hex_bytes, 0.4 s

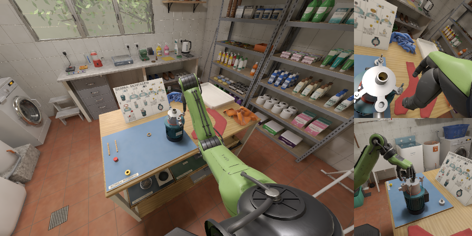R 50 425 581, 0 100 0, 15 0 99, 36, tips 15 13 125, 15 83 125, 6 43 74, -10 40 66. Base. Head -27 42. Camera 727, 0 67 74, 100 0 0

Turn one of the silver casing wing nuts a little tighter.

817832882800800800C817FE84D7F68007867F48008007E58007FF7E6800800800800800
